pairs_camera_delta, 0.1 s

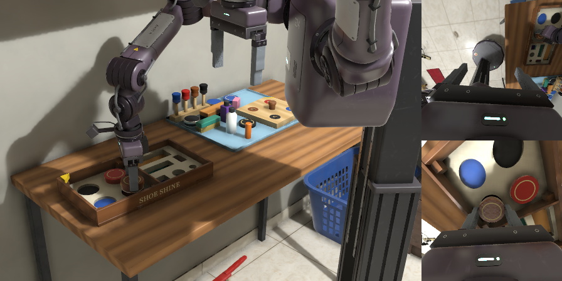R -201 99 1329, -1 89 45, -29 -43 86, 58. L 48 -134 981, -1 89 45, -56 -37 74, 110. Base. Camera 734, 1 -90 -44

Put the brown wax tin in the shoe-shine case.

R: position x=+0 y=+11 z=+6 rotation rx=+0.0 ry=+0.0 rz=+0.1 grip=-10 | L: position x=+0 y=+0 z=+0 rotation rx=-0.1 ry=+0.0 rz=+0.0
